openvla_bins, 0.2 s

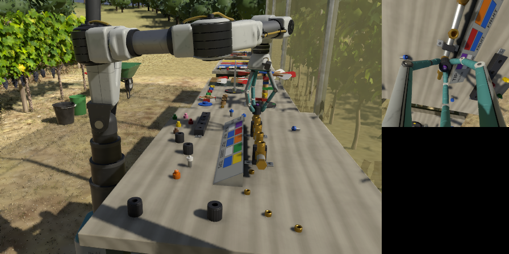R 246 -69 1126, 0 95 32, -92 -13 38, 25, tips 0 -20 198, 16 10 199, -15 10 199. Base. Camera 387, 0 -95 -31

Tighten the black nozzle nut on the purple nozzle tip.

128 128 128 129 206 155 15 128 128 128 128 128 128 128 128 128 128 128 128
